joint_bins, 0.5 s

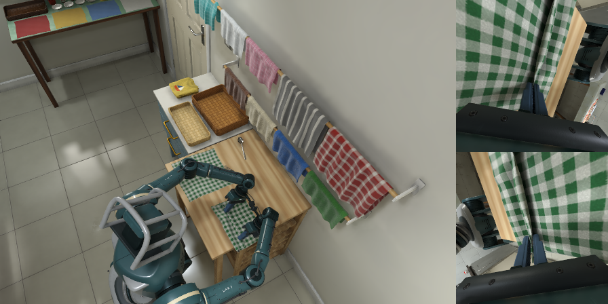R joints 74 6 -82 51 106 -108 -39, 443 -23 20, -62 9 -78, 78 0 -63, 8. L joints 77 23 -88 63 110 -107 -46, 449 139 21, -61 -9 -79, -79 0 61, 2. Torso joints 298. Base. Camera 72 -460 1510, 30 50 -81, 88 -48 3

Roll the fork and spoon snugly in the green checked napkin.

128 128 128 128 128 128 128 22 128 128 128 128 128 128 128 23 128 128 128 128
